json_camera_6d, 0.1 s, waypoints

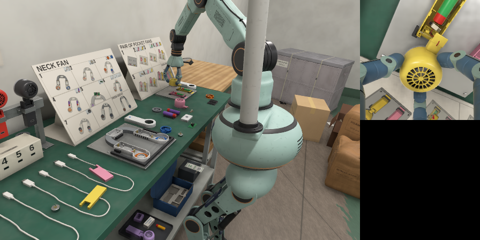R -36 -229 1503, -10 89 44, -43 36 -83, 47, tips 0 -31 146, 28 16 146, -27 16 146. Base. Camera 1315, 8 -90 -44
{"arm": {"position": [-0.036, -0.229, 1.503], "rotation": [0.897, 0.271, -0.349, -0.431, 0.357, -0.829], "gripper": 0.047, "thumb": [0.000, -0.031, 0.146], "index": [0.028, 0.016, 0.146], "middle": [-0.027, 0.016, 0.146]}, "base": [0.000, 0.000, 0.000]}

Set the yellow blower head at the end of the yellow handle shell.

{"arm": {"position": [-0.041, -0.229, 1.507], "rotation": [0.897, 0.269, -0.351, -0.431, 0.358, -0.828], "gripper": 0.032, "thumb": [0.000, -0.016, 0.141], "index": [0.008, 0.006, 0.138], "middle": [-0.009, 0.005, 0.138]}, "base": [0.000, 0.000, 0.000]}
